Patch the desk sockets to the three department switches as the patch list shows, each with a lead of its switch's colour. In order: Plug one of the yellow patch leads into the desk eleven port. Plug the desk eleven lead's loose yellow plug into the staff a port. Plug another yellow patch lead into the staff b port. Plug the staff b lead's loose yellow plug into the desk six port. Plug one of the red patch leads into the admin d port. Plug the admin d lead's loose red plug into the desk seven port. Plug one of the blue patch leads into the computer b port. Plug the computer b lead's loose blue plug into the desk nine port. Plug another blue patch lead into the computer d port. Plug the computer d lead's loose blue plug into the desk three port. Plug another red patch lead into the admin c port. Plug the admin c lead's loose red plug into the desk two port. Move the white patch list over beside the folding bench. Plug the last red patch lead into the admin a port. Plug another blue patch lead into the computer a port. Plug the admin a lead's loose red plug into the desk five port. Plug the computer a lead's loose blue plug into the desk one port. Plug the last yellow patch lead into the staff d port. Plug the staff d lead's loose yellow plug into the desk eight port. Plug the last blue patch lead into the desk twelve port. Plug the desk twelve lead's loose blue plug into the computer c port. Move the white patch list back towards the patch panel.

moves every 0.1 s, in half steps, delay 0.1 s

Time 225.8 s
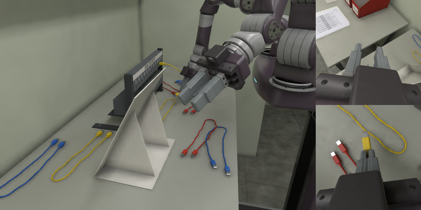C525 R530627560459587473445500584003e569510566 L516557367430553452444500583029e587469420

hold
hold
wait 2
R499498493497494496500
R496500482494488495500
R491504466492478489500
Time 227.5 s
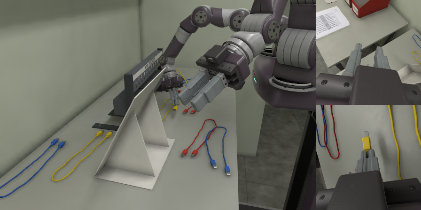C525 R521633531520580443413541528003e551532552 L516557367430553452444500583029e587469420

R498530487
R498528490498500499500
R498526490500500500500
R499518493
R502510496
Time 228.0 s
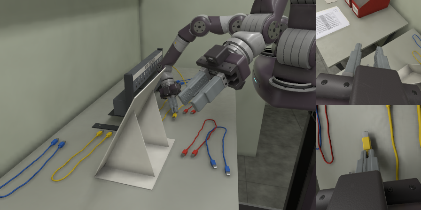C525 R520641527522579443413543525003e550542549 L516557367430553452444500583029e587469420

hold
R502500501
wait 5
R502496501
hold
hold
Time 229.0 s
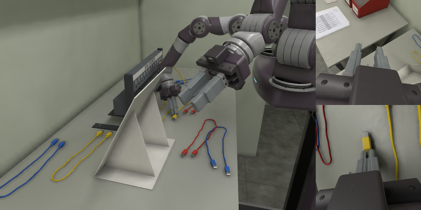C525 R520642527522579443413542526003e550543549 L516557367430553452444500583029e587469420

hold
R502500501500500500515
hold
R502498501
hold
R502494501
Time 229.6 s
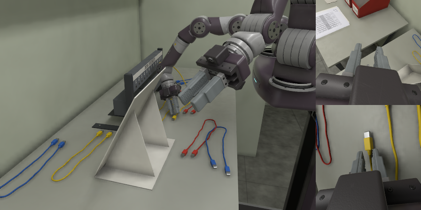C525 R520642527522579443413543526018e550543549 L516557367430553452444500583029e587469420

R502488501
R500478500499500506500
R501466498496502516500
R503464499492504528504
R504470500489504539500
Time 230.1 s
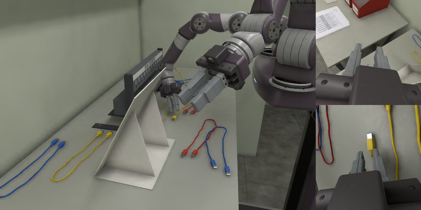C525 R520638527517579442411538526018e550537549 L516557367430553452444500583029e587469420

R504478500488506545507
R504484500490506545500
R504488502492504537500
R502492501496502525500
R502494501497502514500
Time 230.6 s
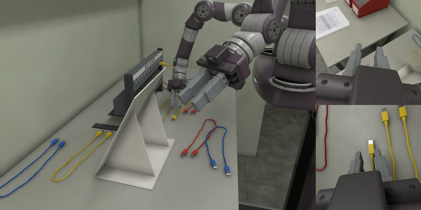C525 R521633527486574434404506528025e555526555 L516557367430553452444500583029e587469420

hold
hold
hold
R500504496
R499510493500502500500
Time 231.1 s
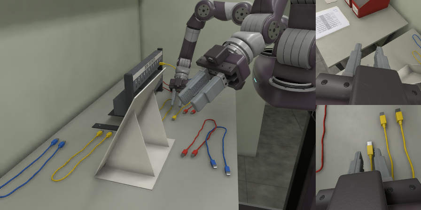C525 R521632527481572434404500528025e556526557 L516557367430553452444500583029e587469420

R498520487500504500500
R496530482500504500500
R497534485500504500500
R497530489
R499526493
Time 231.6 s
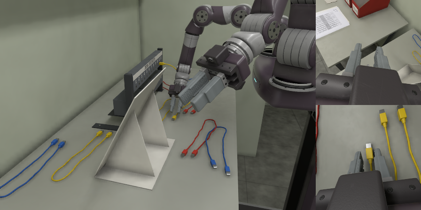C525 R520639523479572434405501531025e554532554 L516557367430553452444500583029e587469420

R502522496
R500514500
R502508501
hold
hold
